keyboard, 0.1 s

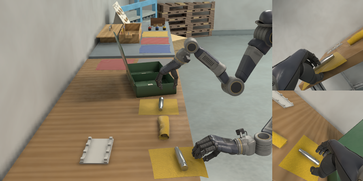R 137 590 1461, 1 100 0, -100 1 6, 50, tips 15 14 124, 21 79 126, 4 79 125, -12 80 122, -28 81 109. L 210 682 985, -76 64 -4, 64 77 3, 27, tips 15 -25 125, 21 -66 126, 4 -68 125, -12 -68 122, -28 -71 109. Base. Camera 1542, -1 38 92, 100 4 0

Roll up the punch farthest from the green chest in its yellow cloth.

L> x11 thumb 0 -2 0 index 0 2 0 middle 0 2 0 ring 0 2 0 little 0 2 0
